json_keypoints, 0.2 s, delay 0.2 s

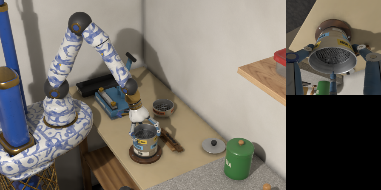R 299 -328 112, 16 -24 -96, 98 12 13, 104, tips 0 -62 147, 52 29 147, -52 29 147. Base. Camera -648 -1474 1333, 52 64 -56, 77 -64 -1
{"arm": {"points": [279.9, -299.8, 226.8, 237.4, -335.4, 103.5, 360.0, -321.1, 119.9], "thumb": [0.0, -61.8, 146.8], "index": [51.9, 29.4, 146.7], "middle": [-51.6, 29.2, 146.9]}, "base": [0.0, 0.0, 0.000]}

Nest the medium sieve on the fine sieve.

{"arm": {"points": [279.5, -299.5, 227.6, 236.0, -335.3, 104.2, 360.5, -320.5, 120.8], "thumb": [0.0, -62.8, 146.8], "index": [53.3, 30.5, 146.7], "middle": [-52.8, 30.3, 146.9]}, "base": [0.0, 0.1, 0.000]}
